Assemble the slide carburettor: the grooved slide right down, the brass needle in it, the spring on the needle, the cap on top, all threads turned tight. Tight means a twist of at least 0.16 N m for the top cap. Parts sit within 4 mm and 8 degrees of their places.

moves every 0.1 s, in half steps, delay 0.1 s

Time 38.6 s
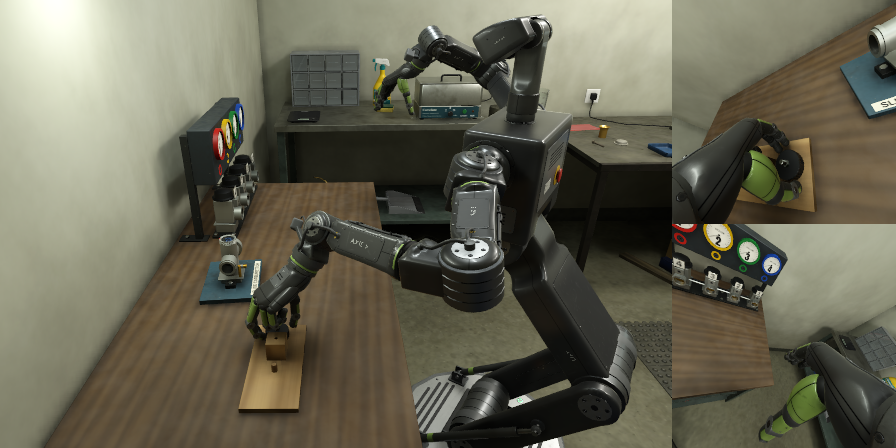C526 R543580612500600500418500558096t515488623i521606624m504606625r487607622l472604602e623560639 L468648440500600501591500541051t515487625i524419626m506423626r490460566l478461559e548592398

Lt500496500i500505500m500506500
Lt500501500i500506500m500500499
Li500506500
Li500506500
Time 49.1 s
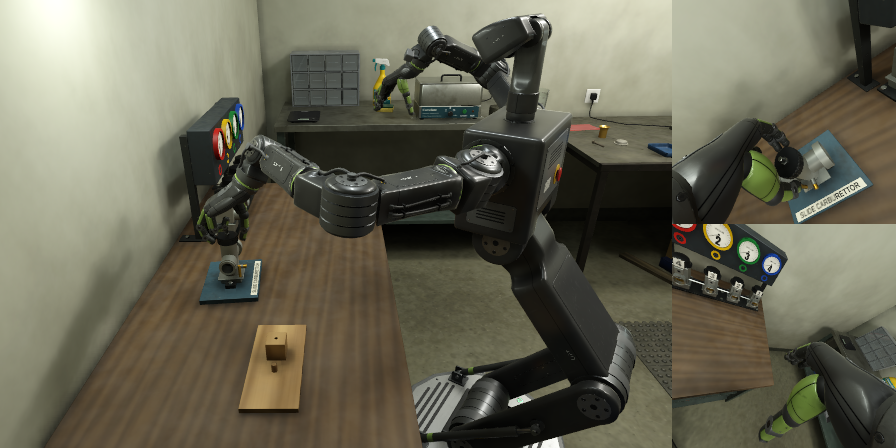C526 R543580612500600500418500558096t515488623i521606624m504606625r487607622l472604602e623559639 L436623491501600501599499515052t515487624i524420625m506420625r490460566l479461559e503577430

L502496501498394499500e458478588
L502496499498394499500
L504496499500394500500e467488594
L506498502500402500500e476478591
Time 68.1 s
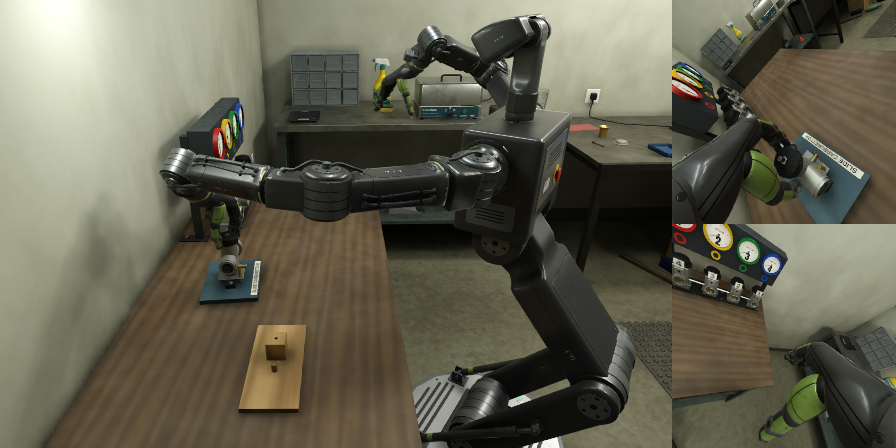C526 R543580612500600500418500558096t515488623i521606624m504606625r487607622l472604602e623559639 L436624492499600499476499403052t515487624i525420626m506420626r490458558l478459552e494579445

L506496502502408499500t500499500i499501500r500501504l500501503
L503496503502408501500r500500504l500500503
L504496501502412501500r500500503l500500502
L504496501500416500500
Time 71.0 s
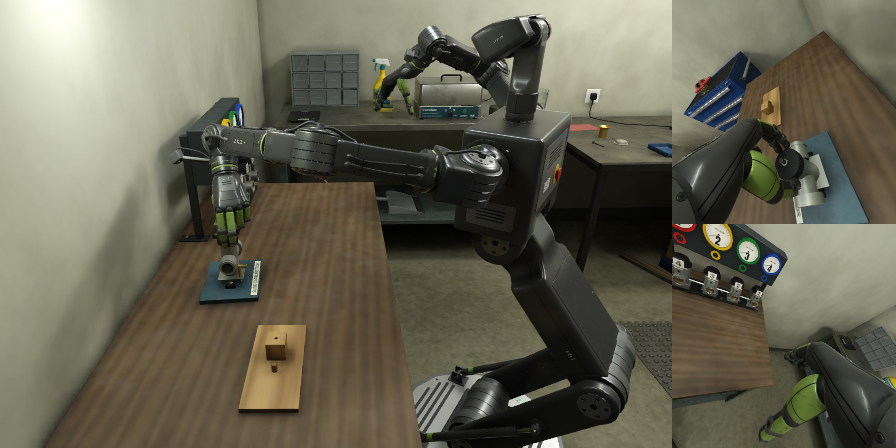C526 R543580613500600500418500558096t515488623i521606624m504606625r487607622l472604602e623559639 L436623492500600500474500596045t515484624i524424626m506423625r490460566l479461560e490569471

L502496499500514500500i500506500m500504501
L502498499500526500500i500506500m500505500
L502498501500548500500i500500499m500506500
L502498501500570500500t500492499i500504499m500503499l500500499e511480449
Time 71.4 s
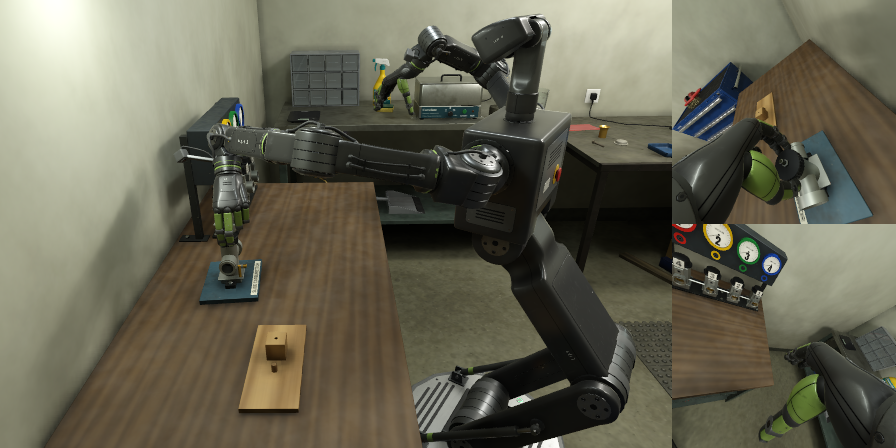C526 R543580613500600500418500558096t515488623i521606624m504606625r487607622l472604602e623559639 L436623491500600500489500599043t515486624i524428626m506427626r490460566l479461560e490568468

L502498501500590500500t501484498i499508498m500505498r500500497l501500498
L502498501501602498500t501478496i499511498m500508497l501499497
L502498499501608498500i499511498m500509497r500500497e530500409
L504500501502608499500i499512498m500510497r500500497l501500497
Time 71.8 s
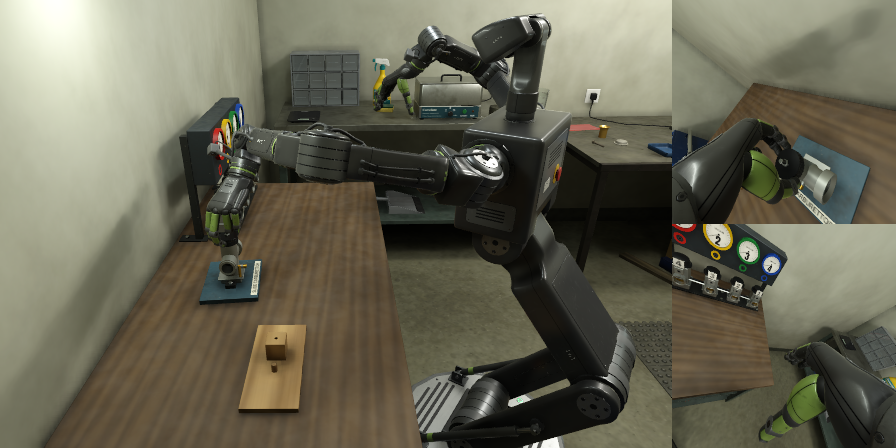C526 R543580613500600500418500558096t515488623i521606624m504606625r487607622l472604602e623559639 L436623491501600500556500583040t516483624i524428625m506428625r490460563l479461557e494565453

L504500501502608499500r500500497l500500498e538538403
L502500499501608498500t500480496r500500497l500500498
L504500499500604500500i498513497r500500497l500500498
L504500499500600500500
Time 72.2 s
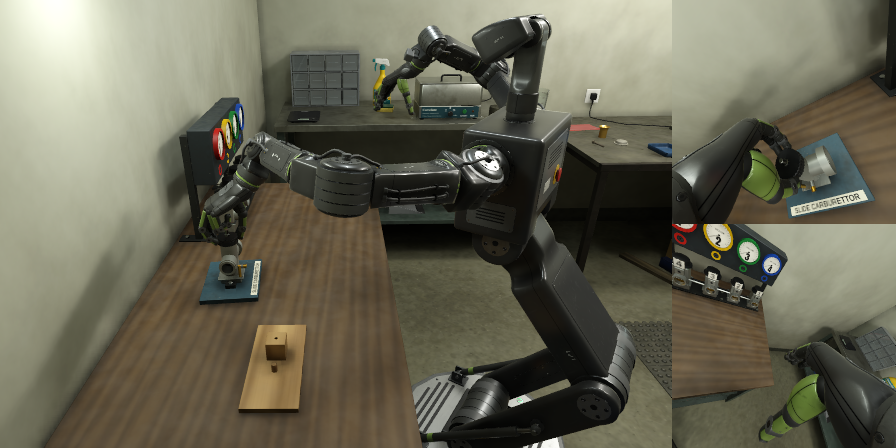C526 R543580612500600500418500558096t515488623i521606624m504606625r487607622l472604602e623559639 L436623491500600500599500515039t516482624i525428626m506428625r490460560l479461554e502571432

L504502499501594498500r500499498l500499498
L504502499501586498500
L504502499501582498500
L503502497501582496500r499499499l500499499
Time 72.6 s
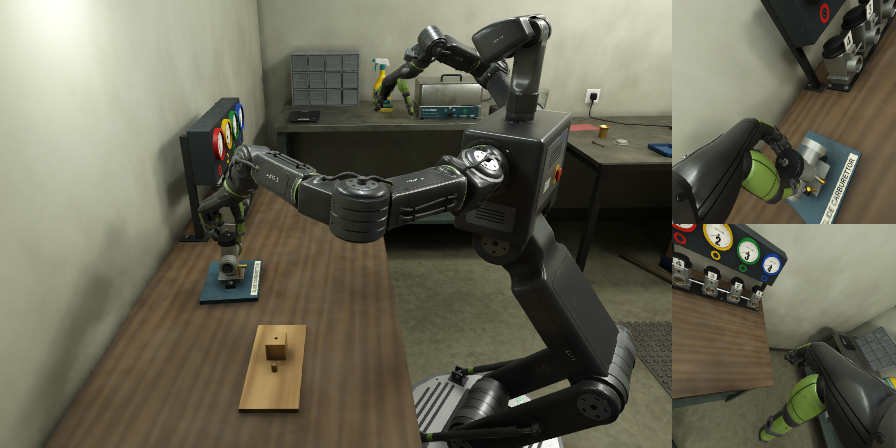C526 R543580612500600500418500558096t515488623i521606624m504606625r487607622l472604602e623559639 L436623492499600500585500448039t515482624i524428626m506428625r490460558l479460552e508578423

L503502497501580496500e486492517
L503502497501582498500
L503502497501584498500r500498499l500499499e467508540
L503502497499590498500
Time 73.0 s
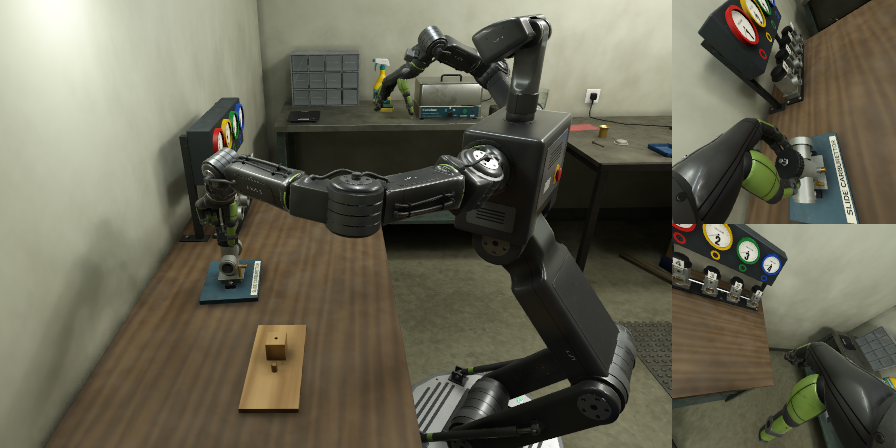C526 R543580613500600500418500558096t515488623i521606624m504606625r487607622l472604602e623560639 L436623492499600500539500408039t516482624i524428626m506428625r490459557l478459552e506577426

L503502497499596496500
L504502499499594496500
L502498499500488500500t494481496
hold
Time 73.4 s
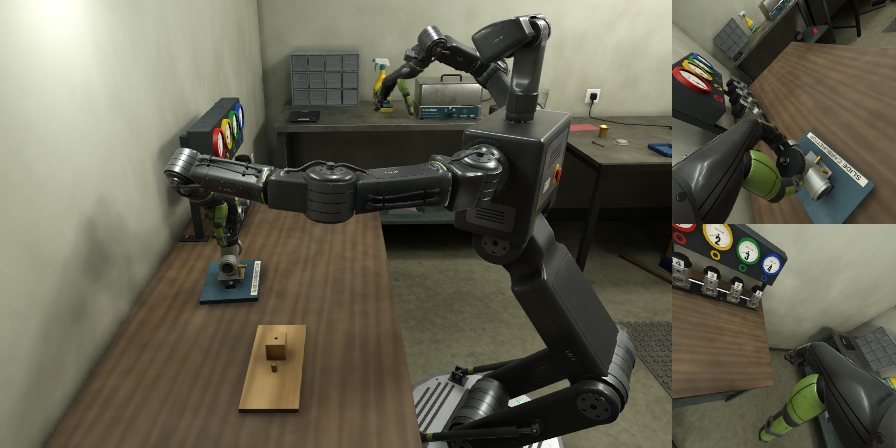C526 R543580613500600500418500558096t515488623i521606624m504606625r487607622l472604602e623559639 L435623492499600500481499402039t522483624i523428625m505430625r490457556l478458551e496578441

Lt492479496m500507498
Lt499481496m500511497
hold
L502498501500500500500
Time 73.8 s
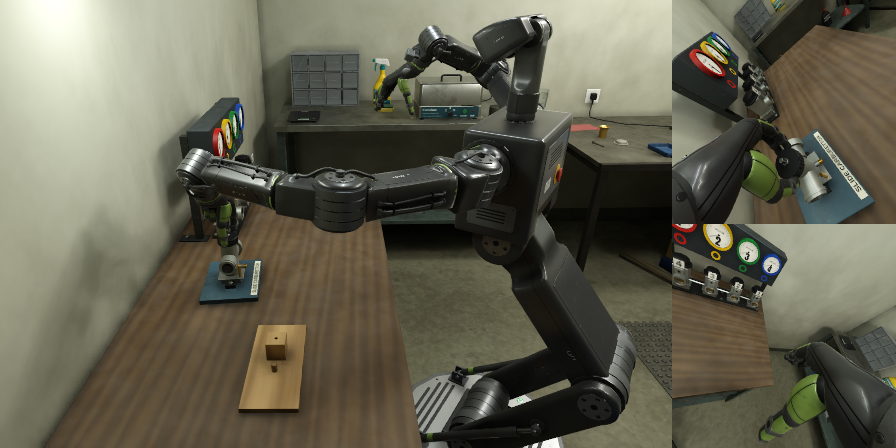C526 R543580612500600500418500558096t515488623i521606624m504606625r487607622l472604602e623559639 L436623492498600500501500400039t515482624i524428626m506428625r490457556l478458551e500579434

L502498501
hold
hold
L501498498499498498500t499482496i498512497m500509497
L501496498t499492499i499505499m500504499
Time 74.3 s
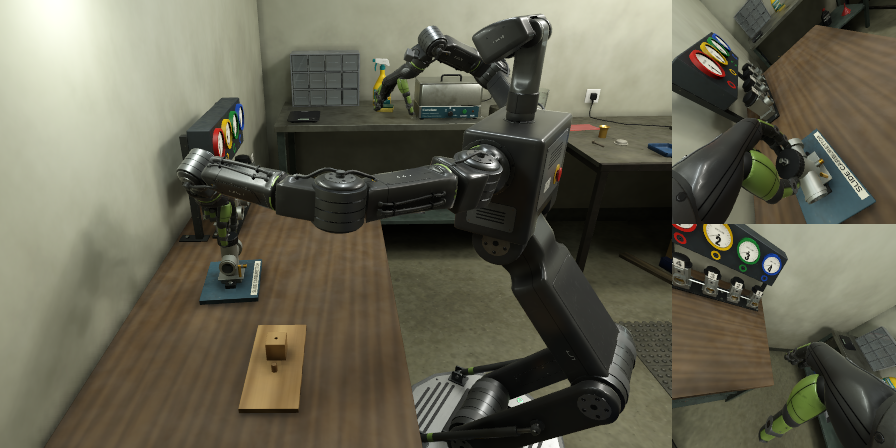C526 R543580612500600500418500558096t515488623i521606624m504606625r487607622l472604602e623559639 L436623492498600501500501400039t515482624i524428626m506428626r490457556l478458551e500579434

Lt500501500i500499500m500499500
L501492498t500502500i500497500m500497500
L501470498t500504500i500496500m500496500
L504446499499498496500t500512500i499487500m500486500r500501502l500501501
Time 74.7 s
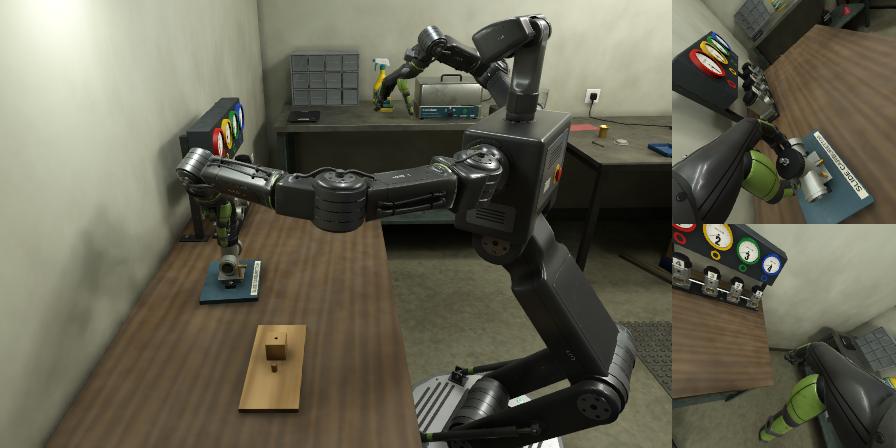C526 R543580613500600500418500558096t515488623i521606624m504606625r487607622l472604602e623559639 L436622492498600500501500400043t516484624i525425626m506426626r490457556l478458551e500579434

L523424501i499485500m500485500r500502506l501502505
L546414500t500507500i499490500m500490500r500501505l500502503
L578424492499500498500r500501503l501502505
L604442490r500500502l501501504
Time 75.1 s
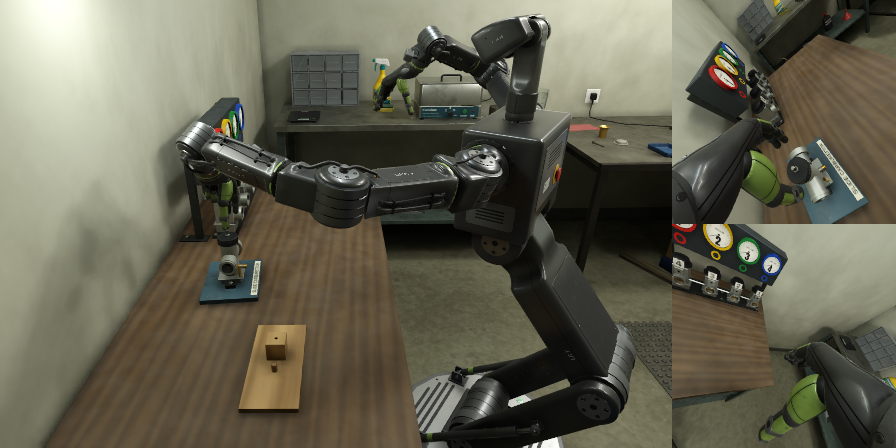C526 R543580613500600500418500558096t515488623i521606624m504606625r487607622l472604602e623559639 L440608491499600500502500400069t516495624i524411626m506411626r490459561l478460554e501575432

L606456489501500498500r500500502
L593464491r500500502
L571472495r500500502l500500502
L549480498r500500502
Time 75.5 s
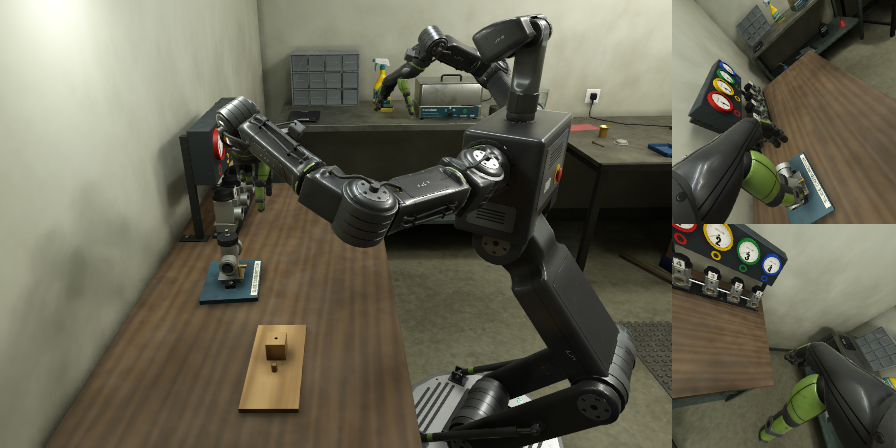C526 R543580612500600500418500558096t515488623i521606624m504606625r487607622l472604602e623559639 L461598488500600499502499400069t515495624i524411626m506411626r490459563l479461558e510578420

L527488500
Lr500501501
Lr500501501
hold
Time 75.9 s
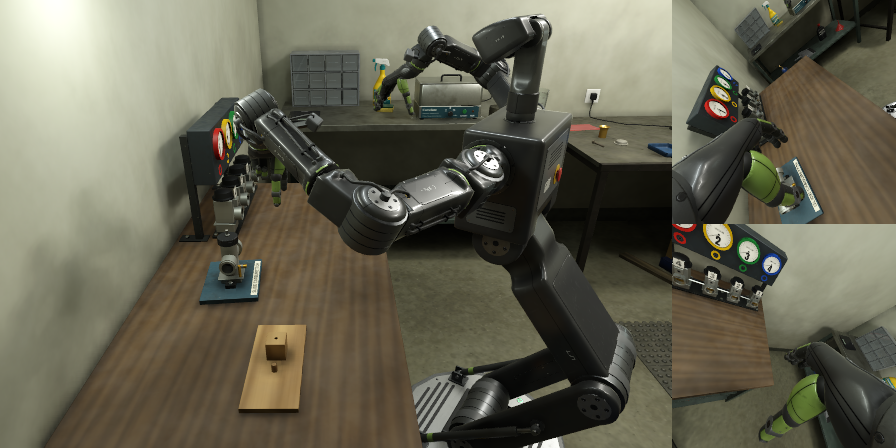C526 R543580613500600500418500558096t515488623i521606624m504606625r487607622l472604602e623559639 L468595488500600499502499400069t515495624i524411626m506411626r490459565l479461560e513579418

hold
hold
hold
hold
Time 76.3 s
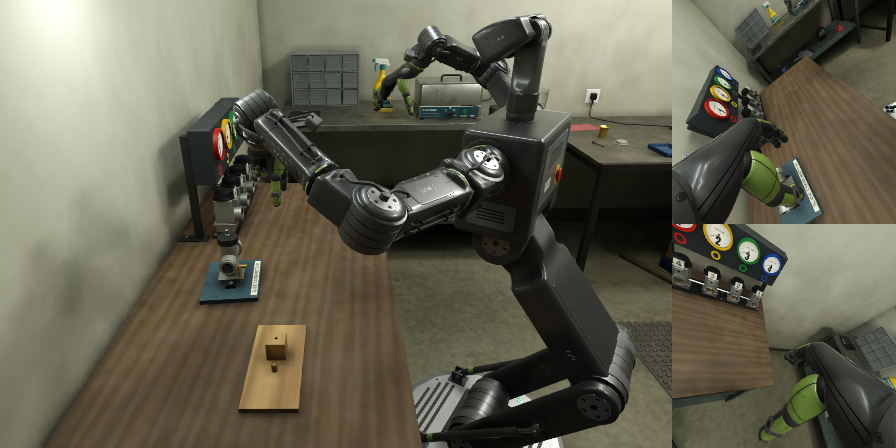C526 R543580612500600500418500558096t515488623i521606624m504606625r487607622l472604602e623559639 L468595488501600499501499400069t515495624i524411626m506411626r490460566l479461560e513579418

hold
hold
hold
hold
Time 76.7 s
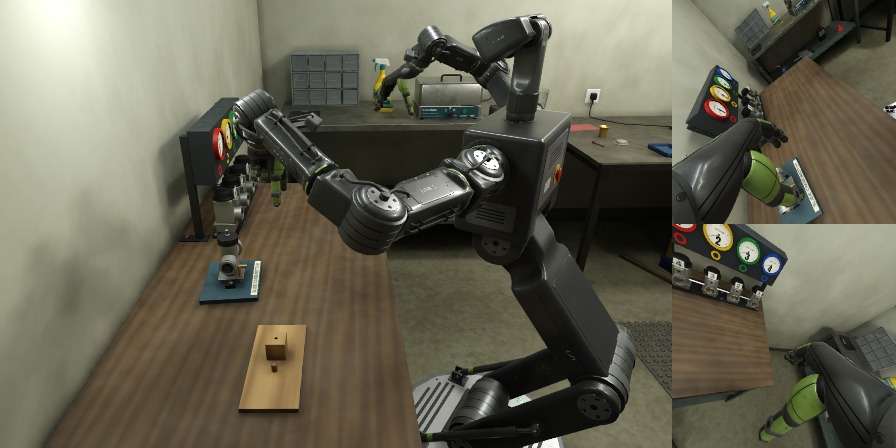C526 R543580612500600500418500558096t515488623i521606624m504606625r487607622l472604602e623559639 L468595488501600499501499400069t515495624i524411626m506411626r490460566l479461560e513579418

done
